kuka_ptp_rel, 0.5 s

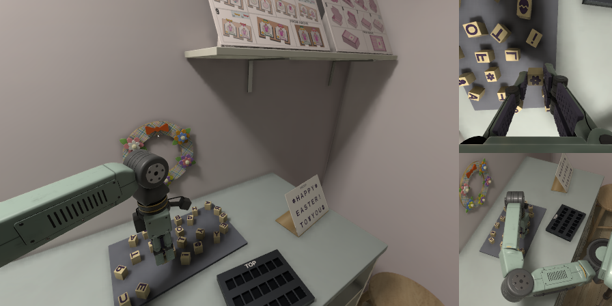R joints -51 109 78 117 67 92 23, 626 -85 91, 0 0 -100, -100 3 0, 23. Torso joints 618. Base. Camera 234 -48 532, 78 -48 -41, -52 -85 0

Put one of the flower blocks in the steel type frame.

PTP_REL {A1 16.59, A2 1.01, A3 -2.75, A4 1.28, A5 -2.04, A6 1.06, A7 -16.57}
GRIP(0.3)
SET_torso({t1 -1.0})
